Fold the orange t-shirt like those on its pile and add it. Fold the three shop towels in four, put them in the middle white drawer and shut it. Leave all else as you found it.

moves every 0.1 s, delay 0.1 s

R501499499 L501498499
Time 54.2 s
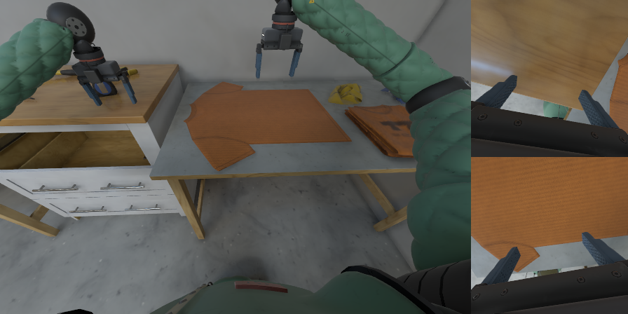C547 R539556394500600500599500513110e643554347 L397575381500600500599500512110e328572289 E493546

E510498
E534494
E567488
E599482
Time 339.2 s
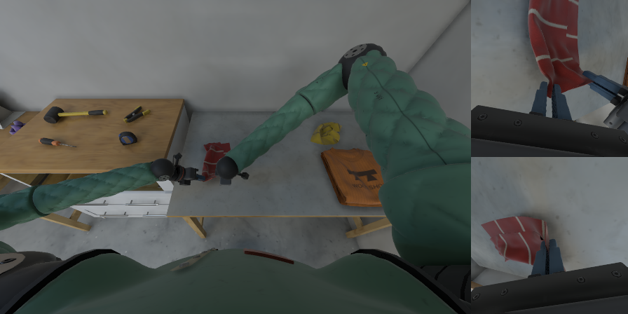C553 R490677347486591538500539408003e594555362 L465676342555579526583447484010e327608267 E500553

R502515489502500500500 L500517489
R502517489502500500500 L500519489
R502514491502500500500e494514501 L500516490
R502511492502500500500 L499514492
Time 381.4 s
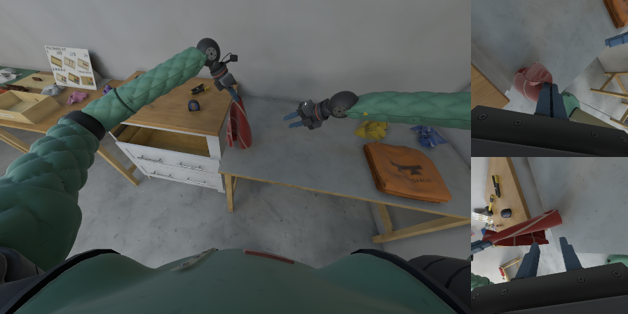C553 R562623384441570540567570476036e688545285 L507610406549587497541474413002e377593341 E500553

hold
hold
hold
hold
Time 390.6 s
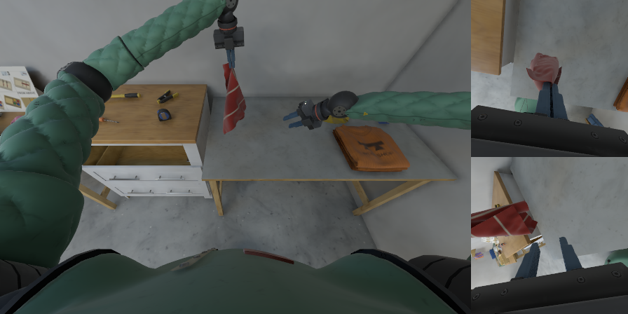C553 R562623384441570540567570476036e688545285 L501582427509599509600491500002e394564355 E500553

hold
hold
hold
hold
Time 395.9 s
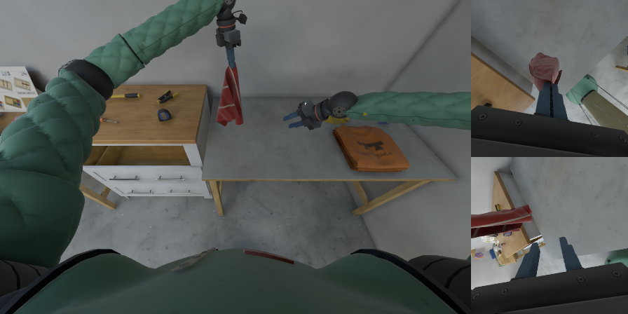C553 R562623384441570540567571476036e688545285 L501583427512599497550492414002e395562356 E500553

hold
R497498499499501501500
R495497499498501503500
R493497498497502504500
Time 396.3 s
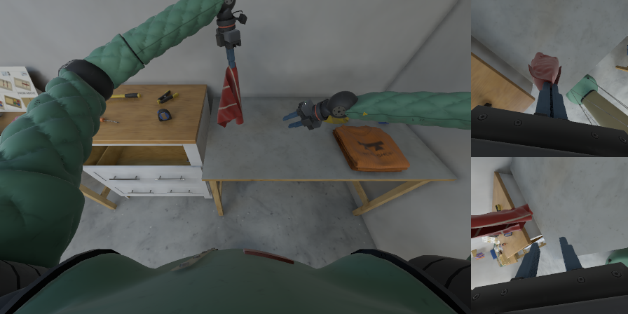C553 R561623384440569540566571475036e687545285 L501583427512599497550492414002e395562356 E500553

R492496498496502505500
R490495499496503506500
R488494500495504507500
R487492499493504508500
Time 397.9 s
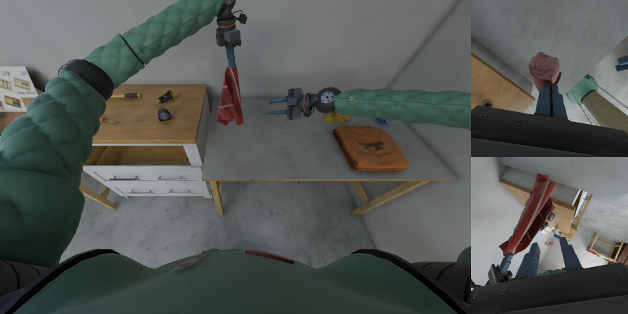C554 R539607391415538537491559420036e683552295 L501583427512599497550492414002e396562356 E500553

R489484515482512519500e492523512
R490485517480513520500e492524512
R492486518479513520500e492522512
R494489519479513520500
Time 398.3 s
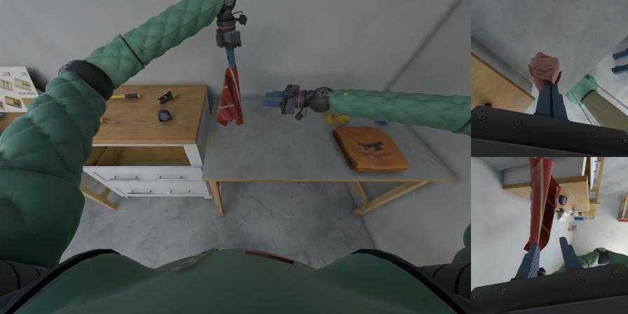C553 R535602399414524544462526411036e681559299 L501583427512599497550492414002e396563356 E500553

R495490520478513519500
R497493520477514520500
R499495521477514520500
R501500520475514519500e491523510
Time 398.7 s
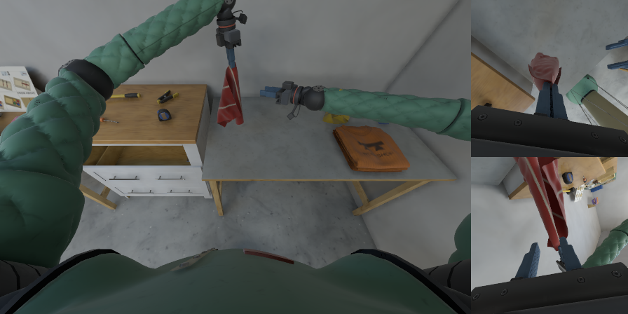C554 R534598408418516555443482420036e678565302 L501583427512599497550492414002e396562355 E500553

R501502519474513519500e490524510
R502506519472514521500e490523510
R503509517473513519500e490523509
R502511514474512518500e489523509
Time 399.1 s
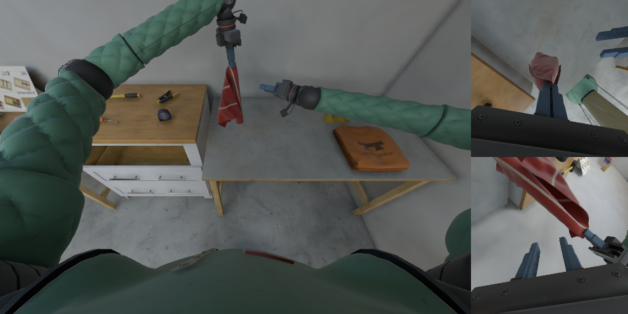C554 R536600417425517564442438448036e676573304 L501582427512599497550492414002e396562356 E500553

R502514512473512518500e490521508
R502515509472511518500e490518508
R500517506472510517500e489520508
R499518504473510516500e490519507
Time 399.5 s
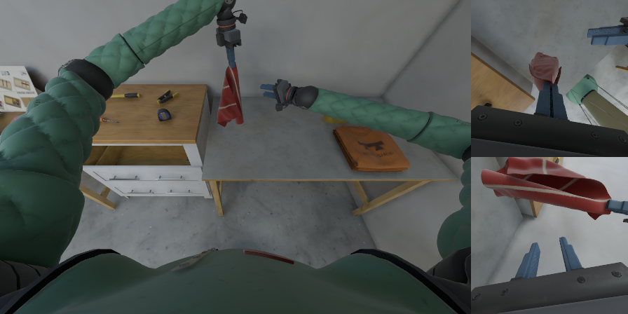C554 R537607423430525567458410489036e673582305 L501582427512599497550492414002e396562355 E500553

R498519501473509516500e490519506
R497519498473508516500e490518506
R495518496473507515500e490517506
R494516494474506515500e490516505
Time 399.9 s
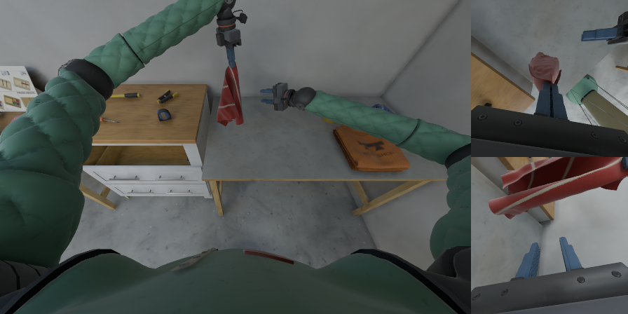C554 R536616423432535564482407532036e670590306 L501582427512599497550492414002e396562355 E500553

R494513492475505514500e491516504
R493513490475504514500e491517503
R492511489477503513500e491517503
R492508488478503512500e491516503
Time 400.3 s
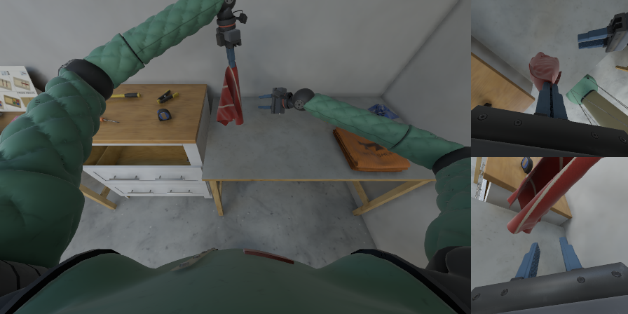C554 R534623420427543553504425566036e668598305 L501582427512599497550492414002e396562355 E500553

R492507487479502512500e491517502
R492505488480501512500e491517501
R493503488481501511500e490517501
R493501488482501510500e490517501
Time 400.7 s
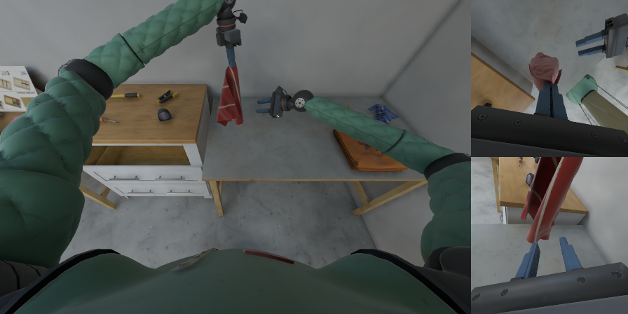C554 R531626415420544542518451586036e666603304 L501582427512599497550492414002e396562355 E500553

R493500488484500510500
R494499489485500510500
R495499490487500508500
R495497491488499507500
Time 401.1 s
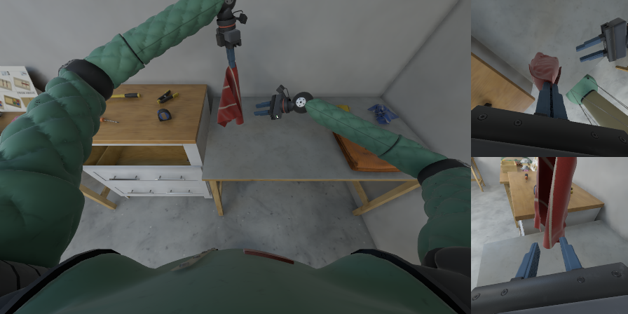C554 R529627411414541532524477594036e665609303 L501583427512599497550492414002e396562355 E500553

R496497492490499507500
R496497493491499506500
R497497494493500505500
R497497495494500504500
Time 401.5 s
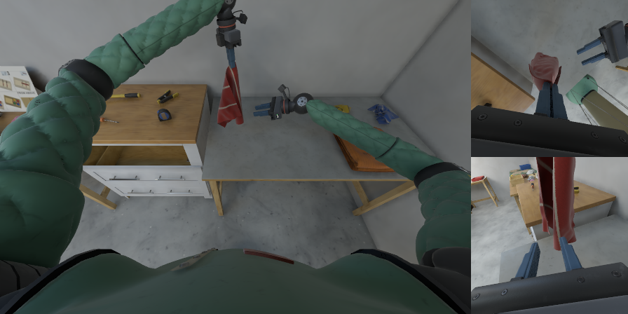C554 R528626408410536525524493597036e664612302 L501583427512599497550492414002e396562355 E500553

R498497495496499503500
R498497497497499502500
R498498498
hold
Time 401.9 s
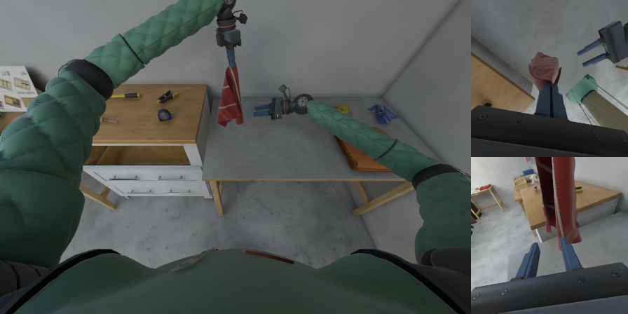C554 R528626407409534522524500597036e663613301 L501583427512599497550492414002e396562356 E500553

hold
hold
hold
R499497499
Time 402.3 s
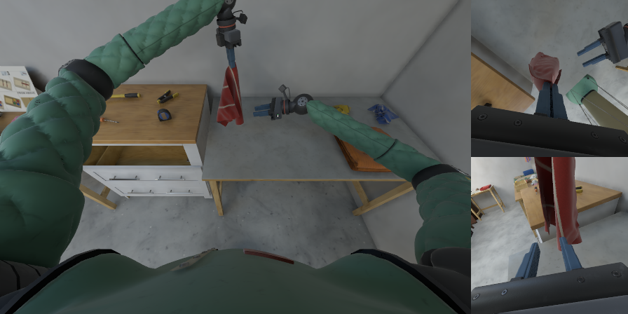C554 R527626407409534522524500597036e663613301 L501583427512599497550492414002e396562355 E500553

R500497499
hold
hold
hold
R483504499501504501503
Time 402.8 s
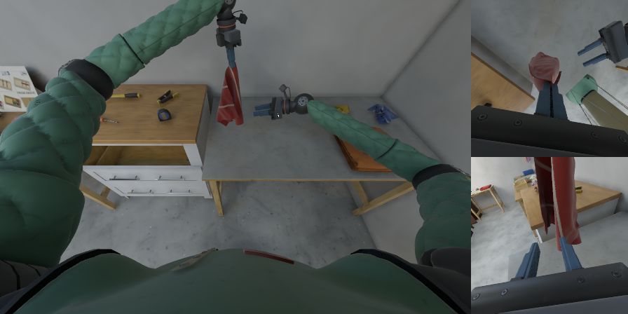C554 R528626407409534522524500597036e663613301 L501583427512599497550492414002e396562355 E500553

R467509500501508502496
R462510500501509503500
R467509502501508503500
R471508502501506502500
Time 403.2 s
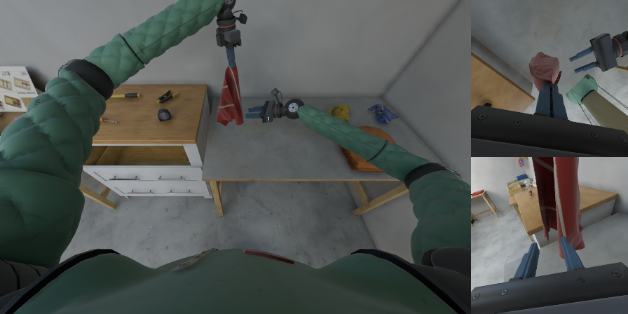C554 R517629408410531531532500595035e659616304 L501583427512599497550492414002e396562356 E500553

R475506504
R479505506e480508517
R480506506e480507516
R485503505
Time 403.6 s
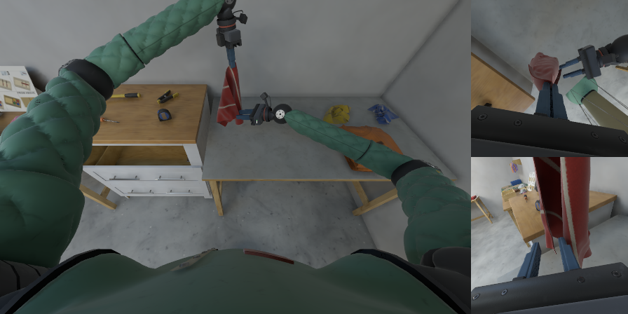C554 R507633410411529535537500593032e653618310 L501582427512599497550492414002e396562356 E500553

R490500503500501500503
R495500501500501500503
R498499499501500500503
R499498498500500500495
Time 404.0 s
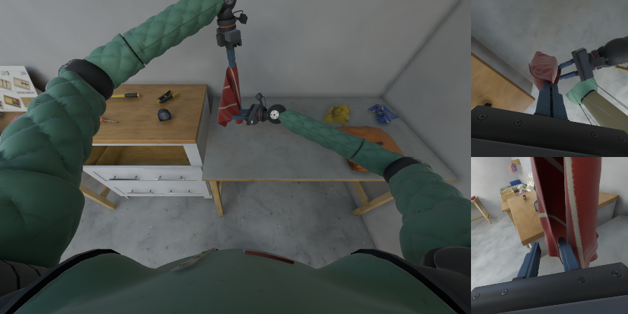C554 R502634412411529536538500593035e650619312 L501583427512599497550492414002e396562355 E500553

R499498499500500499485
R499498499
R499499499500500500500
hold
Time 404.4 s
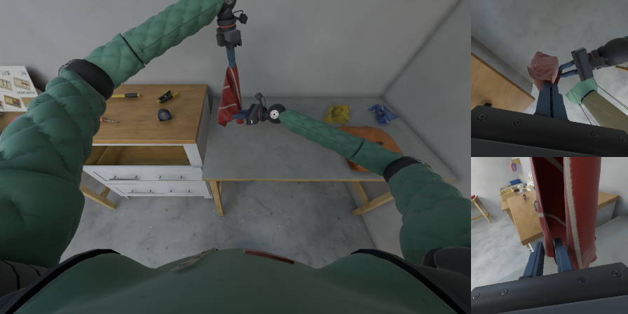C554 R502634412411529536538500593020e650619313 L501583427512599497550492414002e396562356 E500553

hold
hold
R499498498500500500490
hold
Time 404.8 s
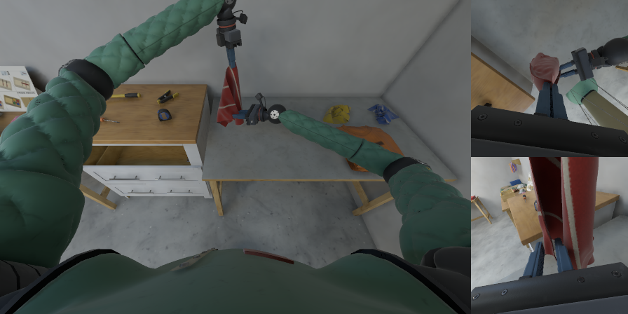C554 R503634412411529536538500593020e650619312 L501583427512599497550492414002e396562355 E500553

hold
hold
hold
hold
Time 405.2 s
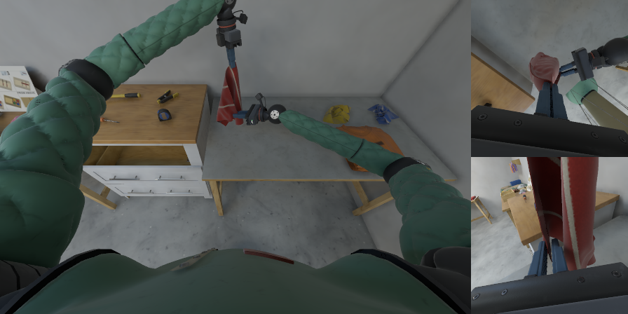C554 R503634412411529536537500593010e650619312 L501583427512599497550492414002e396562355 E500553

R498498499500500499490
hold
hold
hold
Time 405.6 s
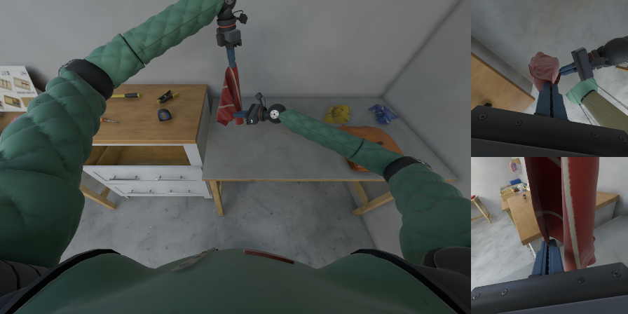C554 R503634412411530536537500593002e650619313 L501583427512599497550492414002e396562355 E500553

hold
hold
hold
hold
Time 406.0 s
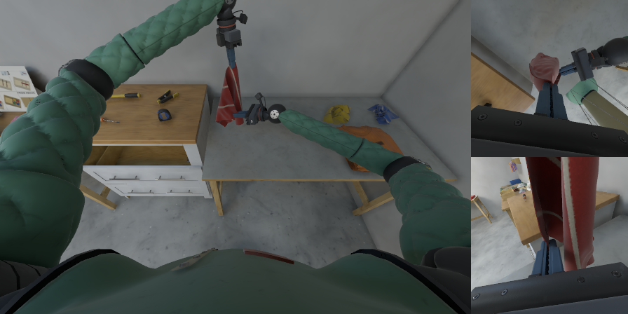C554 R503634412411530536537500593002e650619313 L501583427512599497550492414002e396562355 E500553

hold
R500500491499505498500e499502500 L498500498500497500500
R500500484497510496500e501506495 L497502497500493501500
R500499480496512494500e497518489 L496503495500491502500
R499499478496514494500e491526487 L496503495499491502500
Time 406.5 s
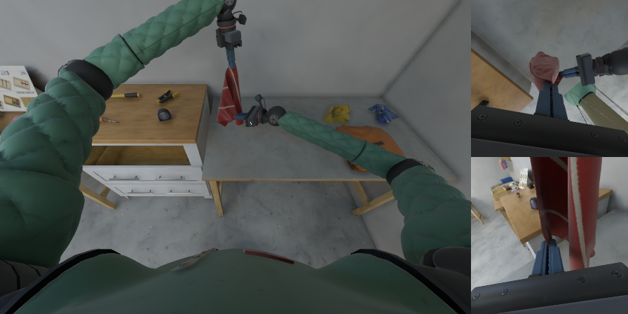C554 R503634408416534543546501589002e651619310 L501583426511599498556492418002e396562355 E500553

R499500479496515494500e487530487 L496505495499491502500
R500500479496515494500 L496506495500490502500
R500499479496515493500 L496505495500490501500
R499499478495515493500 L497505495500490501500
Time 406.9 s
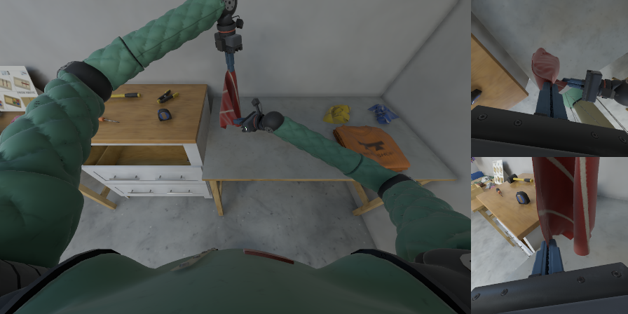C554 R504635399431545557564501577002e648632303 L499586425508600499568494427002e395563355 E500553

R498499478494514494500 L497506494500489502500
R498498477493513494500 L497506494500489502500
R497498476491512493500 L497506493499490502500
R496496475490511493500 L497507493499490502500
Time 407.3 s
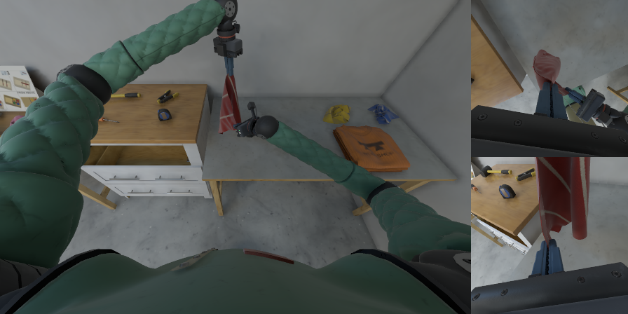C553 R504635390448556565579502562002e641641301 L498589423506600499579495438002e393565354 E500553

R495494475489510493500 L497508493499489502500
R494493474488510494500 L497509492499489502500e500499500
R493492473488510494500 L497509491499490502500e498490500
R493490473488510493500 L497509490499490502500e497493499
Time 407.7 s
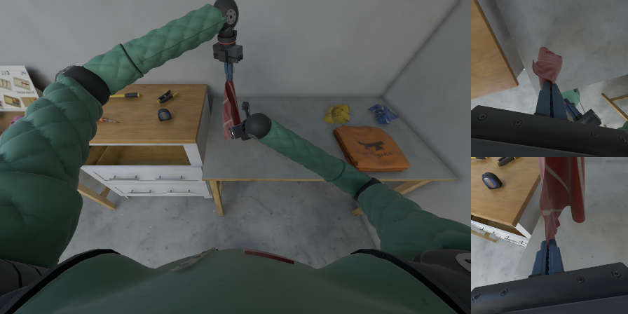C554 R502633379464571561588503548002e632643306 L498594420503600498588497452002e392566354 E500553

R493489474488510493500e474493527 L497508491499489501500e499501500
R493490474488510494500e474490529 L497510491499489501500
R493489475488510494500e471494525 L498510491499490502500
R493489476488509494500e471492524 L499510490499490502500
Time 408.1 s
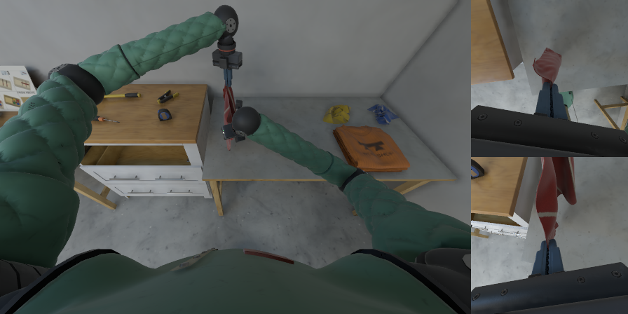C553 R500629369480583552594502533002e621641317 L497599417501600497594499466002e390564353 E500553

R494488477487509495500e477485526 L499509490499490501500
R495487477486508496500e481481526 L498510490499491501500
R495486478485507497500e491469529 L498510490499491500500
R494485479485508498500e501454534 L499511489499491500500
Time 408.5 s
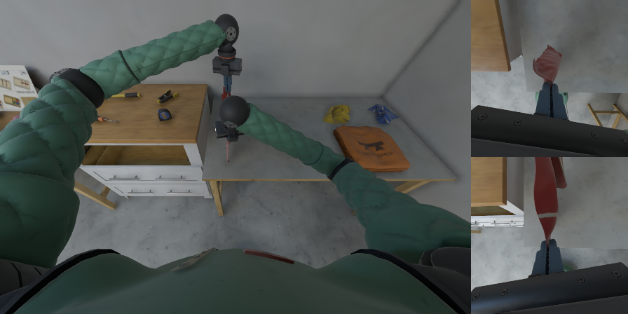C554 R498624359491592538598501520002e611637327 L496603413499600496598500480002e389567352 E500553

R495483481485508498500e504448534 L499511489499492500500
R496482481485508498500e502454528 L499511489499492500500
R496481481485508499500e499463521 L500511489499492500500
R496480481485508498500e497468518 L500511488499491501500
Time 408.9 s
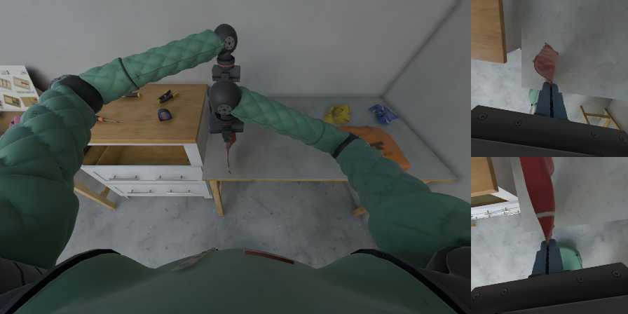C554 R496617351498598519600501507002e611617340 L495609408500600494600499493002e386570350 E500553

R497484486488506498500e498476513 L500508491499493501500
R499491493 L500503495
hold
hold
